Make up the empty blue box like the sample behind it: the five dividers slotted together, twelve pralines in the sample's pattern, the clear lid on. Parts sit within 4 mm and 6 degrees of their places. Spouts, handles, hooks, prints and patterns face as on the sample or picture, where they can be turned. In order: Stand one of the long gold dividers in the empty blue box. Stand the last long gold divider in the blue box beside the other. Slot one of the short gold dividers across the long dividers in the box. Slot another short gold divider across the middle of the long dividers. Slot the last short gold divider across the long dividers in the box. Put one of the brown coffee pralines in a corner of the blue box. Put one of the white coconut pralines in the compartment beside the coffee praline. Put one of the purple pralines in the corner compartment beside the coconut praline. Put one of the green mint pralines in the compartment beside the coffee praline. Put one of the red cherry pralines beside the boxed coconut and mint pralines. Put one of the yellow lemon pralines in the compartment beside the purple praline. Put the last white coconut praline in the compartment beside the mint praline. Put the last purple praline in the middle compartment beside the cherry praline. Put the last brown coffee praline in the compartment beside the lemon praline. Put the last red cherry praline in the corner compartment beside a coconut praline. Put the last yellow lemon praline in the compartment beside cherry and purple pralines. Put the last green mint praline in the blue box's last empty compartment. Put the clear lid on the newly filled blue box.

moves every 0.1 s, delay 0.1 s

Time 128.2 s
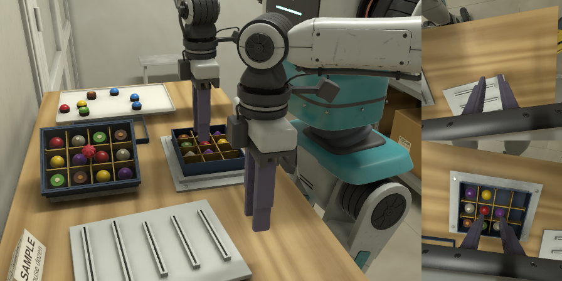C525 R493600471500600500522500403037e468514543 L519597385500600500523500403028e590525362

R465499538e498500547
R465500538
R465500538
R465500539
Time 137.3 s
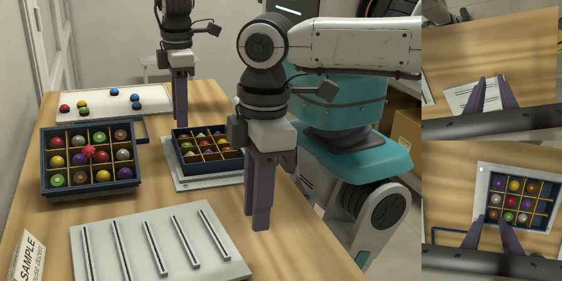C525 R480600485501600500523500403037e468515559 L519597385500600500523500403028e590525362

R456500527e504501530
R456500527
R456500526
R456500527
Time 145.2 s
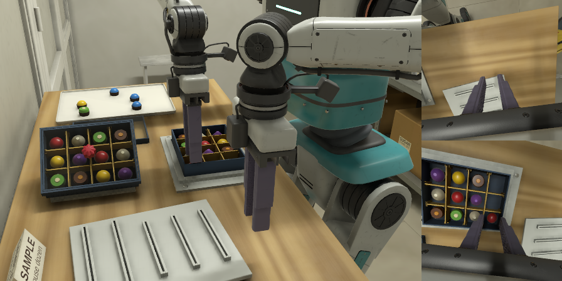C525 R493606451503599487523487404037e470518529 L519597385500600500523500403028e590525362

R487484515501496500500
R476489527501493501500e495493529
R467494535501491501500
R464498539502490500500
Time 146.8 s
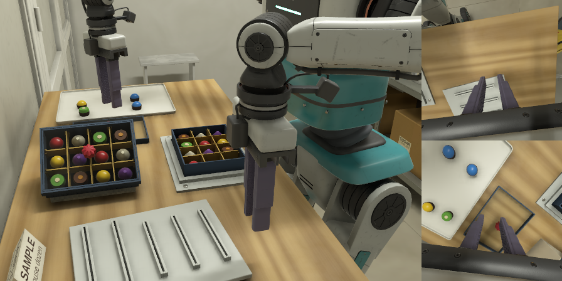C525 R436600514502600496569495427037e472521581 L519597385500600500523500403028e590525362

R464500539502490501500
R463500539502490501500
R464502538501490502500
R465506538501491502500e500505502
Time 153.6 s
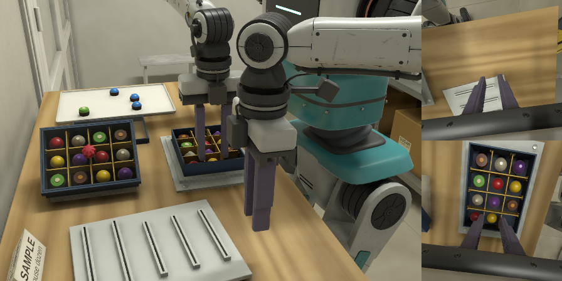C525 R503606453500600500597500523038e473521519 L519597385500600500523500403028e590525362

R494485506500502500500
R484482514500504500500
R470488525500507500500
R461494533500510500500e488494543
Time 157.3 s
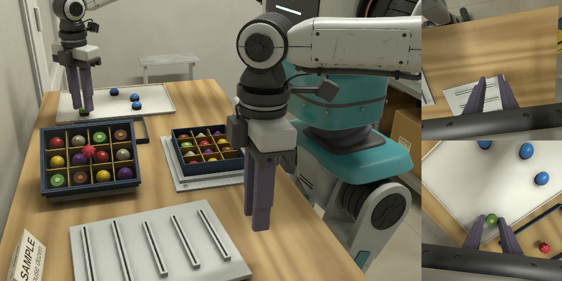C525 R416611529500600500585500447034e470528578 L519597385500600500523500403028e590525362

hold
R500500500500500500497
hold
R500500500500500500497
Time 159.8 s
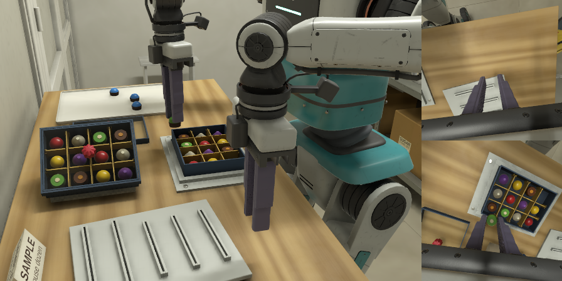C525 R486597476503600491544491410026e468512551 L519597385500600500523500403028e590525362

R543500468498510499500
R543501468498510498500
R541504469498509498500
R532511476498508499500e510500464
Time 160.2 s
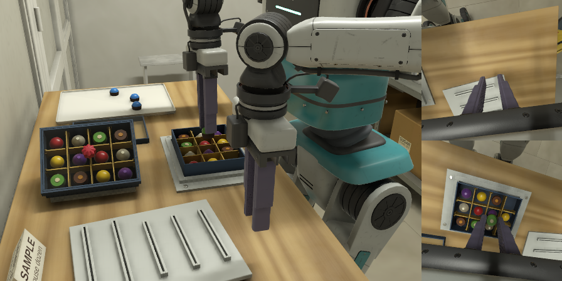C525 R505597462503599489529488405026e471511532 L519597385500600500523500403028e590525362

R522516484499506499500e507503474
R510518492499503499500e503507486
R503517498
R499510500
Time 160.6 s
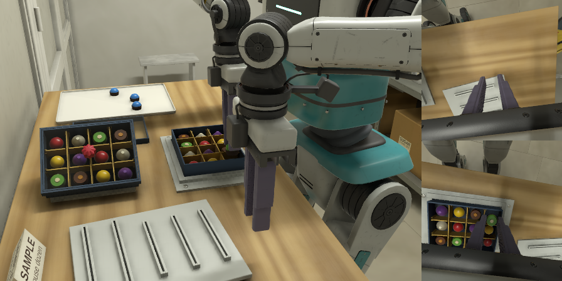C525 R513604456503599487522487403026e473513524 L519597385500600500523500403028e590525362

hold
hold
R500500500
R500500500500500500516
hold
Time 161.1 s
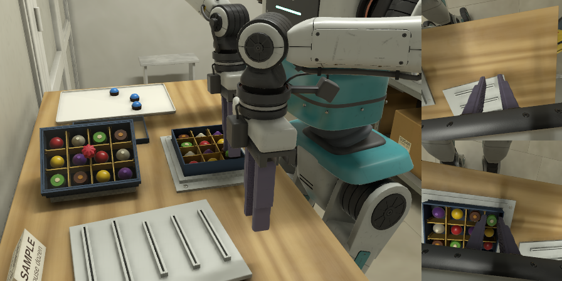C525 R513606456503599487522486404026e473513524 L519597385500600500523500403028e590525362

hold
hold
R499498500
R496491502
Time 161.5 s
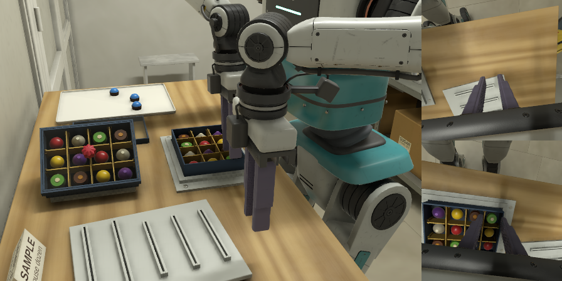C525 R513606456503599487523487403042e473513524 L519597385500600500523500403028e590525362

R490485505
R477486514501500501500
R464491521502500501500
R457496525503500500500
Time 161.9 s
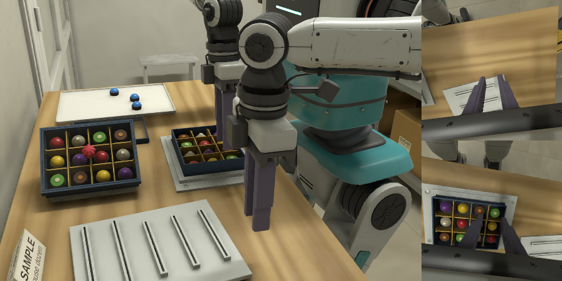C525 R506600460502599488523488403042e471511534 L519597385500600500523500403028e590525362

R455499526503500500500
R455500526503500501500e495501533
R455500526503500501500e497501531
R455500525e498504530
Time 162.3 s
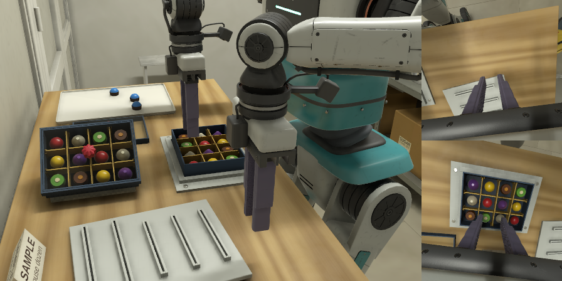C525 R486600471502600492523491403042e468513549 L519597385500600500523500403028e590525362

R455501526502500501500e500503526
R455500526503500501500
R455500525503500501500
R455500525503500501500
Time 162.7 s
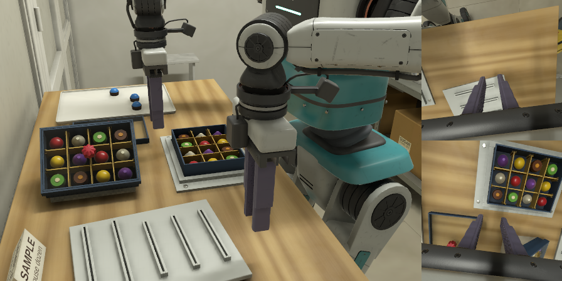C525 R469600481502600494523494403042e468514558 L519597385500600500523500403028e590525362

R455500526503500501500
R456501526
R458502524502500502500e501502509
R467505518502499502500
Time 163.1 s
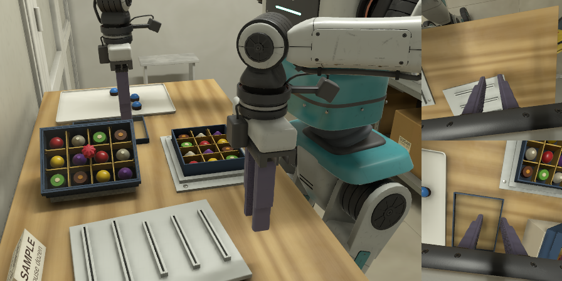C525 R447600494501600498523498403042e469517566 L519597385500600500523500403028e590525362

R479506511
R490505506501500501500
hold
hold
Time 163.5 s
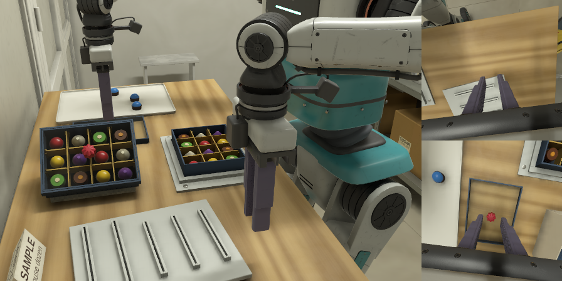C525 R439602499500600500524500403042e468518567 L519597385500600500523500403028e590525362

hold
hold
hold
R500510500
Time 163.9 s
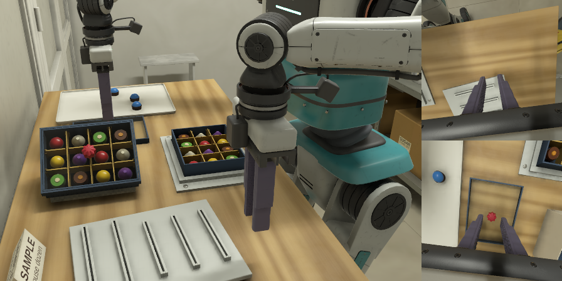C525 R439602499500600500524500403042e468518566 L519597385500600500523500403028e590525362

R500519500
R500521500
R499516500
R500510500
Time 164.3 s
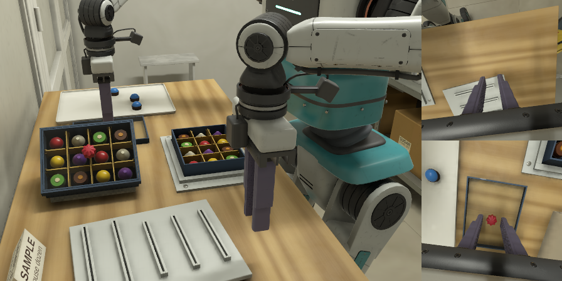C525 R439610499500600500524500403042e467522566 L519597385500600500523500403028e590525362

hold
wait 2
R500500500500500500475
hold
hold
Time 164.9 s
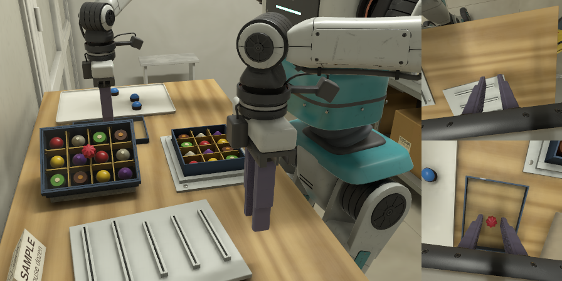C525 R439611499500600500524500403042e467523566 L519597385500600500523500403028e590525362

hold
hold
hold
R501493500500499500500
R502482501500496500500
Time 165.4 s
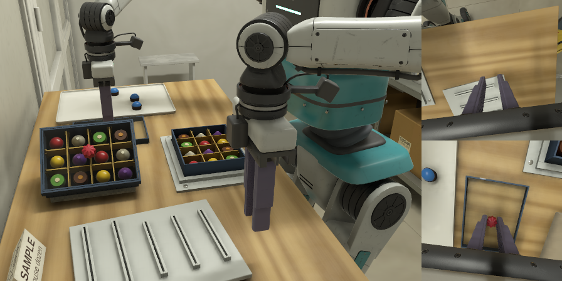C525 R439611499500600500524500403023e468522566 L519597385500600500523500403028e590525362

R507475501500491500500
R515475500500486499500e504485506
R522479501500483499500
R527484501501482500500
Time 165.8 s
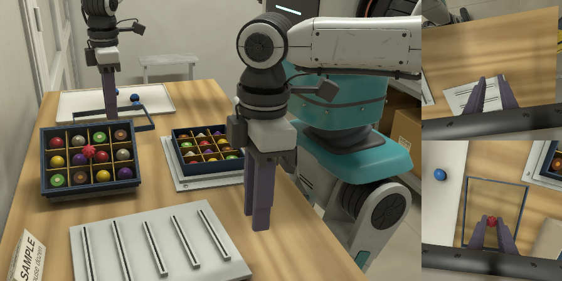C525 R444601499500600500539500408023e469517569 L519597385500600500523500403028e590525362

R531489500501481500500
R531492500500481499500
R532495499500481499500
R532497497500481499500
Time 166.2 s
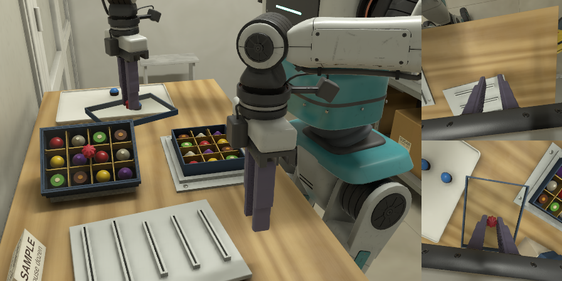C525 R457596499500600500564500423023e470515572 L519597385500600500523500403028e590525362

R532498494500482500500e501494498
R531499492500482500500
R531499490500481499500
R530500487500481499500
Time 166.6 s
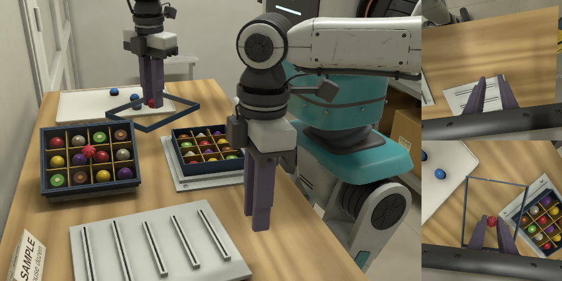C525 R471595496499600500583501444023e470513569 L519597385500600500523500403028e590525362

R529500484500482500500
R527500481500482500500
R525500479500481499500
R524500478500481499500e498497473
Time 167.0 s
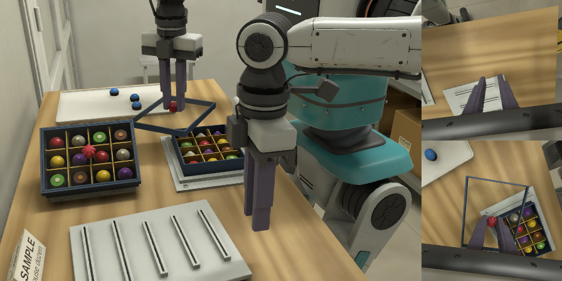C525 R483595489500600500595500470023e469513559 L519597385500600500523500403028e590525362

R522500476499482500500e499497472
R521501475499482500500e500499470
R520502475500481500500
R519502474500481500500
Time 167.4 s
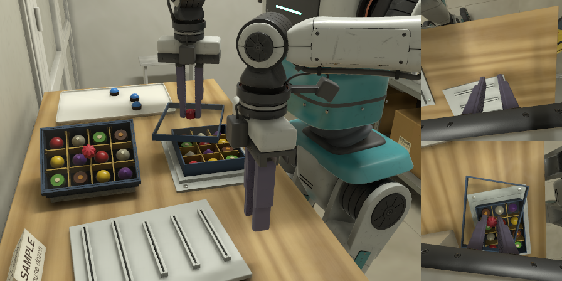C525 R492596480500600500600500494023e468512549 L519597385500600500523500403028e590525362

R516504476499483500500
R513508482499487499500
R508508489499491499500
R503504495500496500500
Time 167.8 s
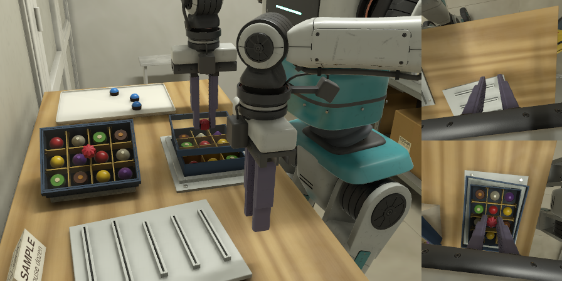C525 R500598469501600500598499521023e469515536 L519597385500600500523500403028e590525362

hold
hold
hold
R500503500
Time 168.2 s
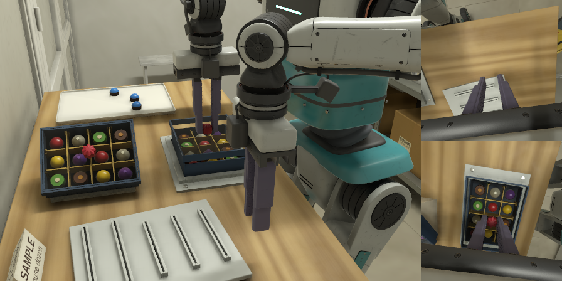C525 R500599468500600500597500523023e469515535 L519597385500600500523500403028e590525362

R500506500
R500508500
R500509500
R500511500
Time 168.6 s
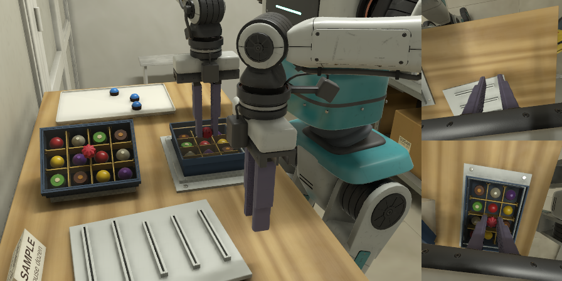C525 R500602468500600500597500523023e469517535 L519597385500600500523500403028e590525362

R500511500
R500505500499500500500
R500500500
hold
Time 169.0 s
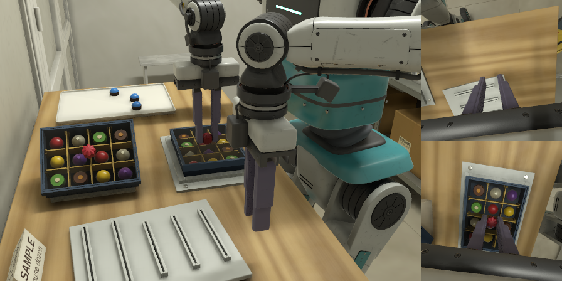C525 R500604468500600499597500523023e469518535 L519597385500600500523500403028e590525362

hold
R500500500500500500519
hold
hold
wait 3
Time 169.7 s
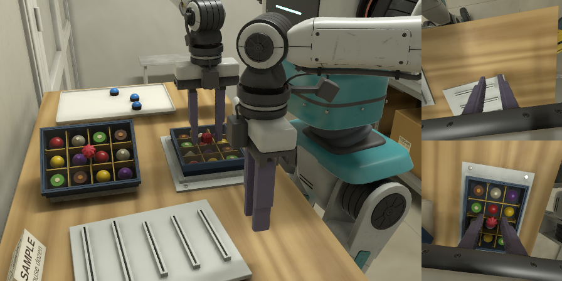C525 R500604468500600499597500523042e469518535 L519597385500600500523500403028e590525362

R500492500e502492500
R500479500500501500500
R499470503500503500500
R498468508500506500500
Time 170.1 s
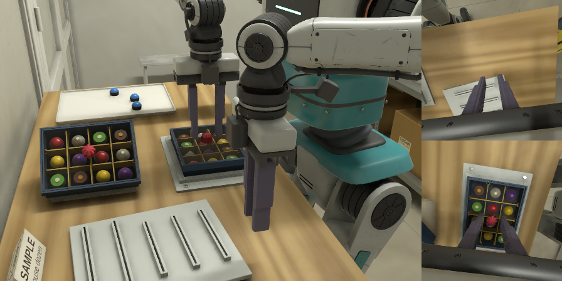C525 R500598468500600499598500522042e469513536 L519597385500600500523500403028e590525362

R496471514500508500500
R495475521501509500500
R493481529501510500500
R492486535500511500500e502490539
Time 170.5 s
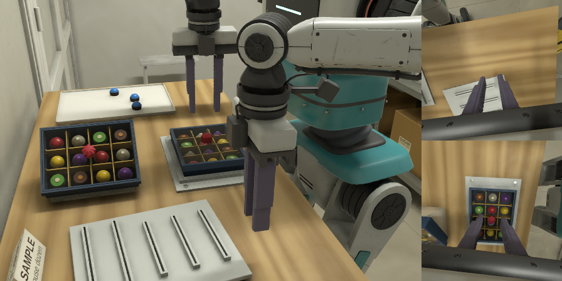C525 R498586476500600499600500509042e470508547 L519597385500600500523500403028e590525362

R490491542500512500500e503494546
R488495548501513499500e505500552
R487498551501513499500e509504557
R487500553501514500500
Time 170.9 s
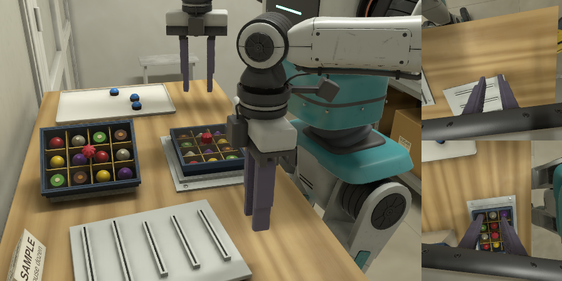C525 R493583495500600499600499491042e473507571 L519597385500600500523500403028e590525362

R489500550501513500500
R490500544501512500500
R492500530501508500500
R496500513
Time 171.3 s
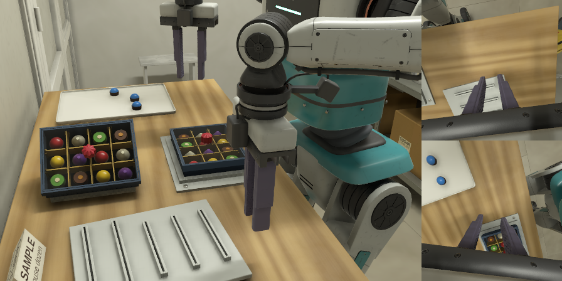C525 R489583515500600499596499472042e480513592 L519597385500600500523500403028e590525362

hold
hold
hold
hold
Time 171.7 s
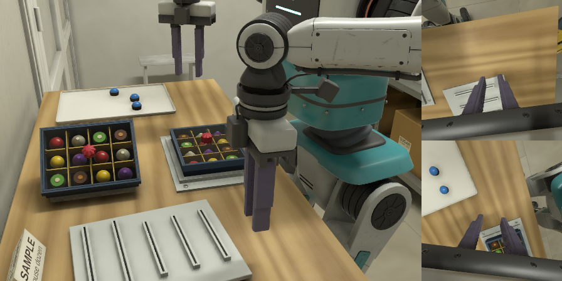C525 R488583517500600500596499471042e480513592 L519597385500600500523500403028e590525362

hold
hold
hold
hold
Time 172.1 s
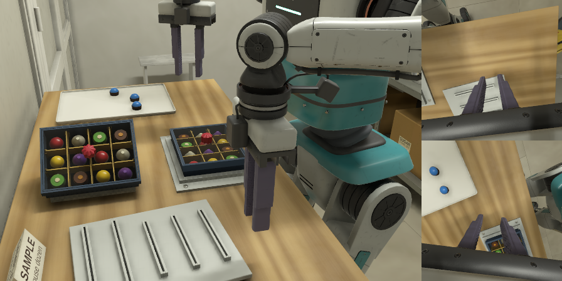C525 R488583517500600500596500471042e480513592 L519597385500600500523500403028e590525362

hold
hold
hold
hold
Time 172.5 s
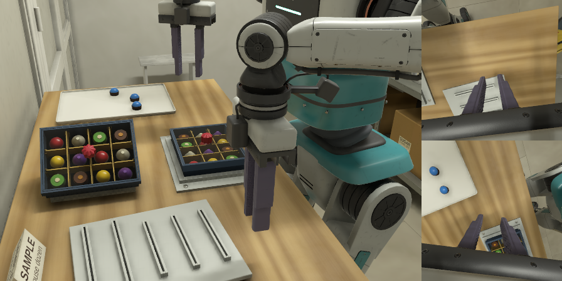C525 R488583517500600500596500471042e480513592 L519597385500600500523500403028e590525362

done
